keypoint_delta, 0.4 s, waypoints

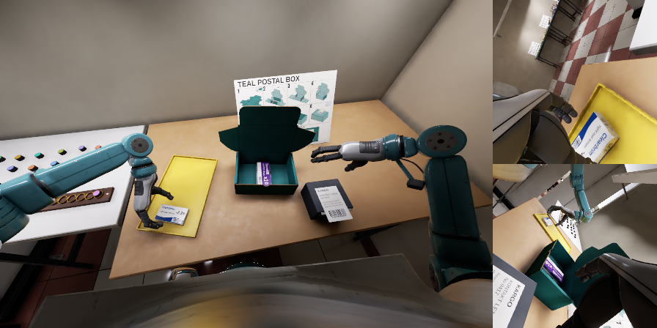R 267 415 304, -20 93 30, -95 -25 16, 96, tips 15 -12 123, 21 105 124, 4 106 126. L -273 526 196, 33 94 -7, 17 1 99, 76, tips 15 -1 125, 21 -92 125, 4 -92 125. Base. Head -6 54. Camera 1416, 0 81 59, 100 0 0

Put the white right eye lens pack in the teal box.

R500500500t500500500i500500500m500500500 L509506498498500494501500506t501494501i500505501m500502500 B500500500
